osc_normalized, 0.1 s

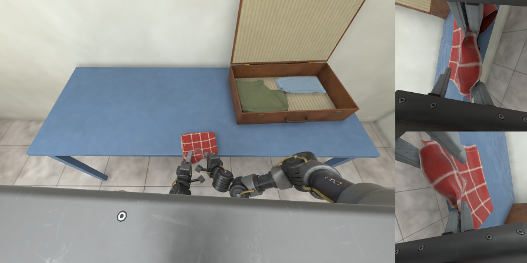R 431 -28 22, 75 31 -59, 61 3 79, 3. L 417 57 24, 94 -13 -30, -31 -1 -95, 40. Base. Head 3 60. Camera 115 4 816, 50 3 -87, 5 -100 0

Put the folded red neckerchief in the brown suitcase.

[0.000, 0.000, 0.000, 0.000, 0.000, 0.000, 1.00, 0.000, 0.000, 0.000, 0.000, 0.000, 0.000, 0.27, 0.000, 0.000, 0.000, 0.000, 0.000]
